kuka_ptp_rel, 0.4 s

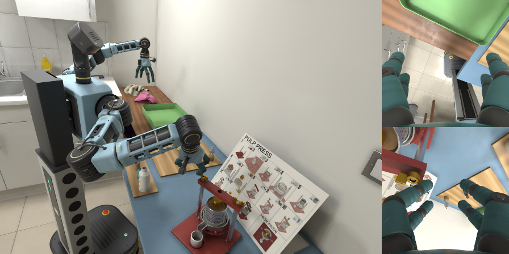R joints 102 146 -76 111 -69 97 37, 162 -567 1029, 42 17 -89, -37 93 0, 37, tips 18 -25 131, 19 28 131, -19 28 131, -19 -27 131. L joints 120 31 -101 68 -68 104 -53, 536 199 1132, 0 0 -100, 0 -100 0, 112, tips 19 66 131, 19 -66 131, -19 -66 131, -19 66 131. Torso joints 659. Base. Camera -354 -947 1508, 70 56 -45, 66 -75 10

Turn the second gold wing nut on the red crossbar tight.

R: PTP_REL {A1 -0.36, A2 -1.37, A3 -0.37, A4 0.01, A5 -0.12, A6 -0.98, A7 1.15}
R: GRIP(39.1)
R: SET_thumb({thumb_x -0.3, thumb_y -1.3, thumb_z 0.3})
